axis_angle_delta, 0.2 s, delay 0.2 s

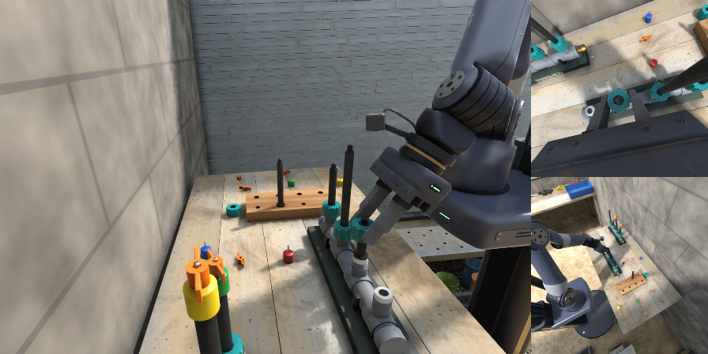R 449 264 146, 56 -1 -83, -1 -100 0, 37. Base. Camera 628 636 401, -7 -92 -39, -99 10 -4

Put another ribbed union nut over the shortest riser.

position: 0.0 -0.1 -3.2; gripper: 2.8
